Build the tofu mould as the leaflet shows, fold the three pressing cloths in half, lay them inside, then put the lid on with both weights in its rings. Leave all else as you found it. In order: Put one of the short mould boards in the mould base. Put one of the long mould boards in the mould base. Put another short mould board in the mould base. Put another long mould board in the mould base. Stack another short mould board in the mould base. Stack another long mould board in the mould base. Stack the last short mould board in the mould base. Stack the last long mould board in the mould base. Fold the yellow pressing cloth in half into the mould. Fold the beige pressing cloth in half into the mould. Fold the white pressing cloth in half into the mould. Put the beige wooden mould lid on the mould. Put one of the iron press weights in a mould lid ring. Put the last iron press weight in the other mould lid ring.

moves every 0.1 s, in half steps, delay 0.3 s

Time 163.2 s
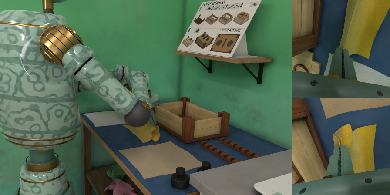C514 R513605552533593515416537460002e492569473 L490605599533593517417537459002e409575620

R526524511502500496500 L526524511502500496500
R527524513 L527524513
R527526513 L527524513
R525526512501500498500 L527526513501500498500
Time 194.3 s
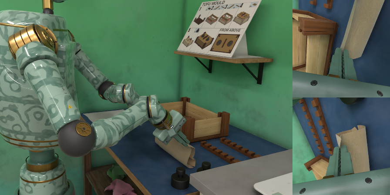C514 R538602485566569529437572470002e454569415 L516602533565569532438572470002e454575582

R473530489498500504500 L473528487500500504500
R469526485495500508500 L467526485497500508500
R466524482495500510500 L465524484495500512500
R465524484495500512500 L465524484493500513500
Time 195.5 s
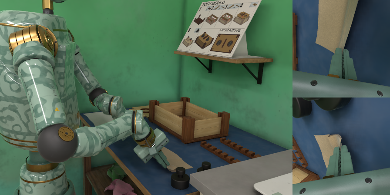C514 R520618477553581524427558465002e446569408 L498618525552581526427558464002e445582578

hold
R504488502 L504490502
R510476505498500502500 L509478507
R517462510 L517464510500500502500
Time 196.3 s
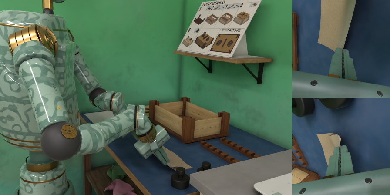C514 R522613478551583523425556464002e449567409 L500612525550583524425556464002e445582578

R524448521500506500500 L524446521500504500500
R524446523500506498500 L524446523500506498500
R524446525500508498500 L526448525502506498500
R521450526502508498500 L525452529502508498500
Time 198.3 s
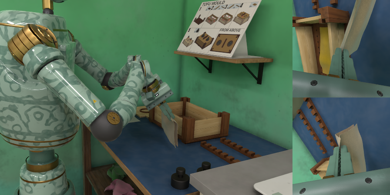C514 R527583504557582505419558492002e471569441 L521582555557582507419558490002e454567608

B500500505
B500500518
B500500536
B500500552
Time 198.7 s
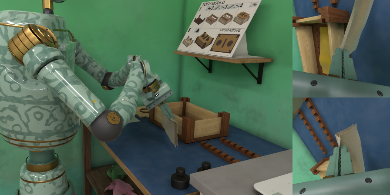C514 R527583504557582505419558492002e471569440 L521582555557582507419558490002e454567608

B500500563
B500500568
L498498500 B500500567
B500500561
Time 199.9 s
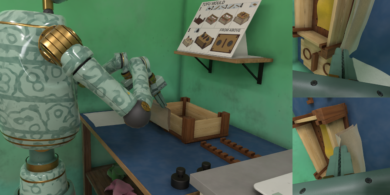C514 R523583548552582524426558465002e492569470 L500582595552582526427558464002e420567622

hold
hold
hold
hold
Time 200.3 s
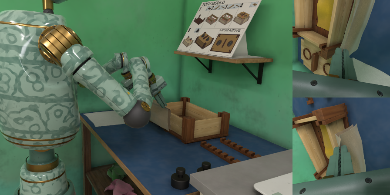C514 R523583548552582524426558465002e492569470 L500582595552582526427558464002e420567622

hold
R509494504501500498500 L509494504501500498500
R522488510502500496500 L522488510502500496500
R536480517503500495500 L538480518503500495500
R547476522503500493500 L547476522504500491500
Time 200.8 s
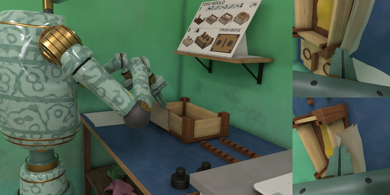C514 R524583549553582524426558465002e492569470 L501582595552581526427558464002e420567622

R552472525504500491500 L552472525504500491500
R551472524505500489500 L552472525504500491500
R551472524505500489500 L552472525504500491500
R551474524504500491500 L551472524505500489500
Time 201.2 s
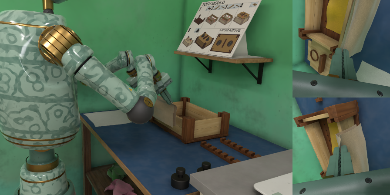C514 R533578553556579525429562467002e495565473 L510578599555578528430562465002e424563622

R551474522504500491500 L551476524505500489500
R551478522504498491500 L552480525504502491500
R552488525504498491500 L552490525502502492500
R552496525503500493500 L552496525502500492500
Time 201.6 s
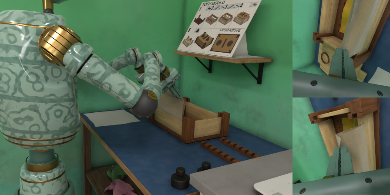C514 R542573557561575527432566468002e498561476 L519573604560574530433567467002e428560622

R551502524503500493500 L552500525503500493500
R551502524503500493500 L551502524503500493500
R551502524505500494500 L551502524503500493500
R551502524505500494500 L551504524503500493500
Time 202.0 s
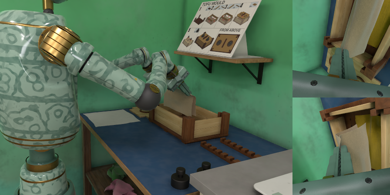C514 R553571562564571529436570470002e500557480 L530571609563571531437571468002e432556621

R545508522503500493500 L545510522503502493500
R538516518503498495500 L538518518503500495500
R532522517503498495500 L532522516503500495500
R531526515503500495500 L532524513503500495500
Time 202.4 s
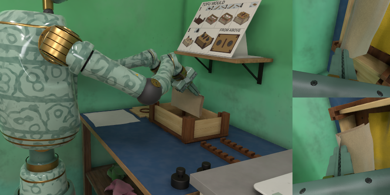C514 R564572567567567531439574472002e501553484 L541572615566567533440574470002e437552619

R529528514 L529528514503500495500
R529528514502500496500 L529528514502500496500
R529526514503500495500 L529528514502500496500
R529524514503500495500 L530524512503502495500
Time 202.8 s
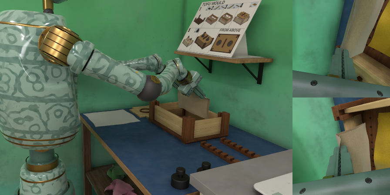C514 R571577571569565532442576473002e501551488 L548576618569564534442577471002e440551616

R523522511502500496500 L522522510
R516516508 L514516507502500496500
R506506505501500498500 L507508503
hold
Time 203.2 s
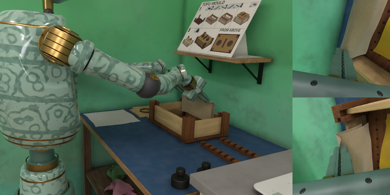C514 R578583574571562533444578474002e500549495 L555582621571562534445579473002e444549611

hold
hold
hold
hold
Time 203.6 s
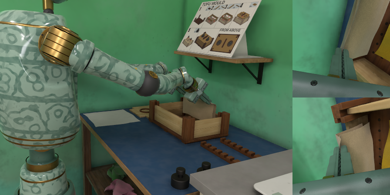C514 R579584575572561533444579474002e499548496 L556584622571561535446579473002e445549610

hold
R499506497 L500506500
R498516499 L500514500499500502500
R498526499499500502500 L499524497
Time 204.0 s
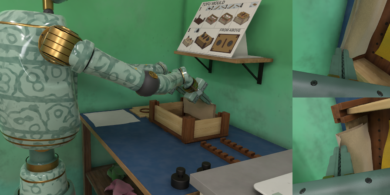C514 R579584575572562533444579474002e499548496 L556584622571561535446579473002e445549610

R498530499 L497528496498500504500
R491532496497500505500 L491532496499500506500
R486530493496500509500 L486530493496500509500
R478526490494500513500 L478528490494500513500
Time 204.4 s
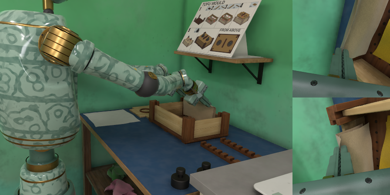C514 R579588574571562533444578474002e499549497 L556587622571562535445579472002e445549609

R473524487493500514500 L473524487492500516500
R469524485492500516500 L471522486492500516500
R471524486491500518500 L471522486492500516500
R471524486491500518500 L471524486492500516500
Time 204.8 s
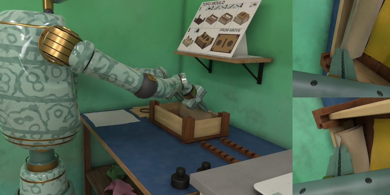C514 R575595573566569530437572471002e498551497 L552594620565569532438572470002e445551608

R469524485492500516500 L468524487492500516500
R469524485493500514500 L468522487492500516500
R471522486493500514500 L469522485493500514500
R472522484493500514500 L471522486493500514500
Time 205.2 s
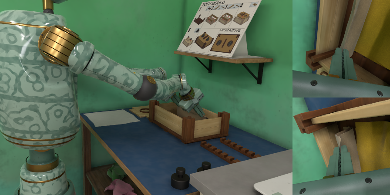C514 R569601570557578526429562467002e497553496 L547600617556578528430563466002e443553608

R469522485493500514500 L471522486493500514500
R469520485493500514500 L469520485493500514500
R469520485493500514500 L469520485493500514500
R473520487492500516500 L473520487491500518500
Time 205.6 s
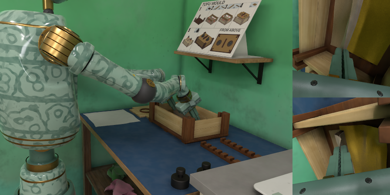C514 R563606567548585523423553464002e496555494 L541604614548585523424553463002e442555609

R477520489490500520500 L477520489490500520500
R482518491489500523500 L482520491490500522500
R484518492489500523500 L483520494491500524500
R487514494491502518500 L487514494492500521500
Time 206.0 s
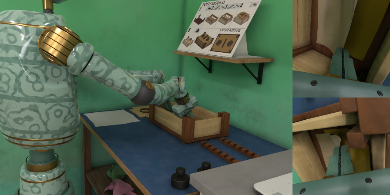C514 R558610564538591518418542461002e496556495 L535609611537591518418541460002e442555607

R489510495493500514500 L489508495493498514500
R493504497 L493504497497498507500
hold
hold
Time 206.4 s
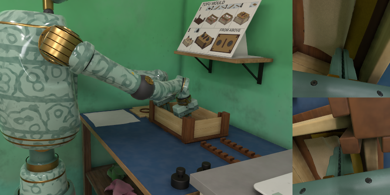C514 R555613563526596512413528460002e495553500 L533612610525596513414528458002e446552604

hold
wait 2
R500498500500500500515 L500498500500500500515
hold
hold
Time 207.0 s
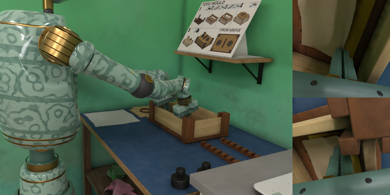C514 R554614563523597512413526459002e495552502 L532612610523597512413526457002e447551602

R498500499
hold
hold
R500494500 L498496499
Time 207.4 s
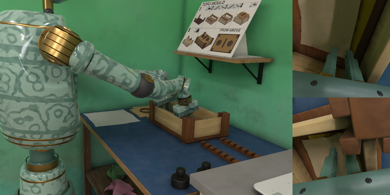C514 R554614563523597512413526459017e495551502 L532612610523597512413526457017e447551602

R499490497500502500500 L498492499501502498500
R499482497 L498484499
R496474498 L498474499
R496462498498500499503e511494485 L496462498501498498503
R493452497499500497500e513496477 L493452497e490498526
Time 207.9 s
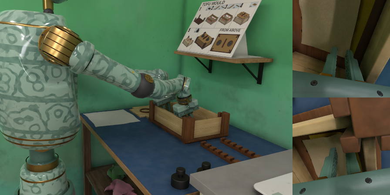C514 R554613563523597511412526460017e495551502 L532611610524596512413527458017e447551603

R491446496502500496506 L491446496501500498500
R491444496 L491442496502500496500
R489446495501500498500 L489446495500500496504
R487444496502500496500 L487446494500500496500
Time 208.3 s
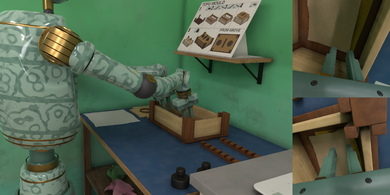C514 R554604562525596511413527460023e497551498 L531603609525596513414528458020e445552606

R486452493502500496500 L485452495
R487464494 L486462493503500499500
R491478496501500498500 L489478495
L496490498
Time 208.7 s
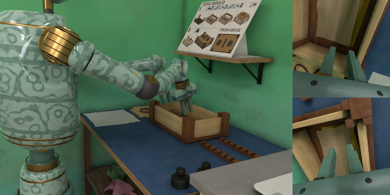C514 R551592561527595513413530460023e500551493 L529591608528595513415531458024e442551612

R499498497
hold
hold
hold
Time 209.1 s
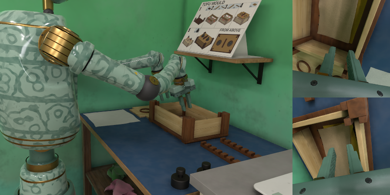C514 R550589561528595513414531460023e500551492 L527588608528595514415531458024e442551613

hold
R496498503
hold
hold
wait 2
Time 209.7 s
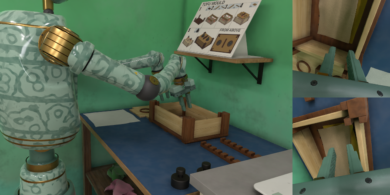C514 R550589561528595513414531460023e500551492 L527588608528595514415531458024e442551613

L499498497e498510490
Le498524477
L500498500e499528466
L501498503501500498500e500534458
L498502499e499526469
